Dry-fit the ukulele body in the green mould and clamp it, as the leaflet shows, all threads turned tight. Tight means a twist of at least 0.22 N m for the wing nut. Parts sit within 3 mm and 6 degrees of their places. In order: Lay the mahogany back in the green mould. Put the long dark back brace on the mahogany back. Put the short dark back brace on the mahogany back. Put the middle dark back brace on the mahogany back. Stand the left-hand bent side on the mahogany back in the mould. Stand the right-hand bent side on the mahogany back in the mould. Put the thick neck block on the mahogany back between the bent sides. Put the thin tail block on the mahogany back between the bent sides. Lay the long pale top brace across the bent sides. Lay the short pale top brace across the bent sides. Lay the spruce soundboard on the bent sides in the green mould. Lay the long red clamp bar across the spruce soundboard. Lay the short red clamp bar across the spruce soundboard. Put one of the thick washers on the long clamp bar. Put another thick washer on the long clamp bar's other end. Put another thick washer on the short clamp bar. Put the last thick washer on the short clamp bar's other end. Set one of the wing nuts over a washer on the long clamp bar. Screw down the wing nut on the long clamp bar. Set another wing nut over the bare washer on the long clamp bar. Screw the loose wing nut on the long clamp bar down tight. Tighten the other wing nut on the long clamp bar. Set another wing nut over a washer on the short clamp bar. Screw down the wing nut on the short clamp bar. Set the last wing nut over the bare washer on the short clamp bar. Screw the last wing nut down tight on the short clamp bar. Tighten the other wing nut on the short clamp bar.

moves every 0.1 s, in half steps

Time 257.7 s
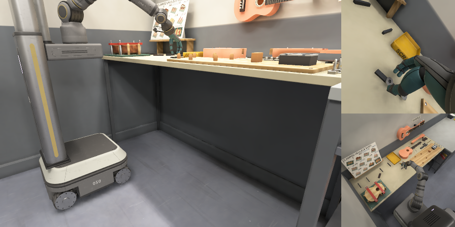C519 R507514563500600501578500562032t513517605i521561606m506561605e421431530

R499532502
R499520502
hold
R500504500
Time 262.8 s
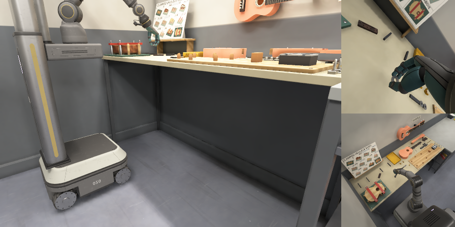C519 R470501596497600494585506552014t513526604i520550605m506553605e398404555

R395476595496510502500
R393476596496510502500
R392476595495510504500
R390476594496510502500
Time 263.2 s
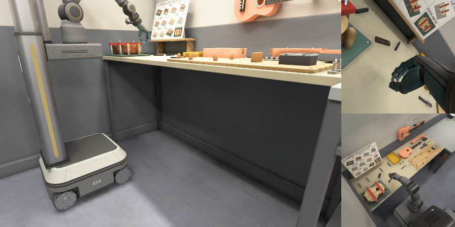C519 R455498610495600492588508548014t512526604i520550606m506553605e384400566

R388476593496510502500
R386476589497508501500
R384476588500508500500
R381478582501506498500
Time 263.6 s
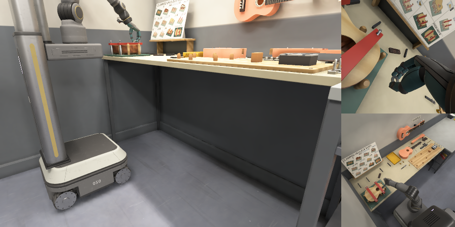C519 R435494626494599491590509543014t512526604i520550606m506553605e374399569

R379480578502506497500
R377482574505504496500
R374482570505502496500
R374484568506502494500
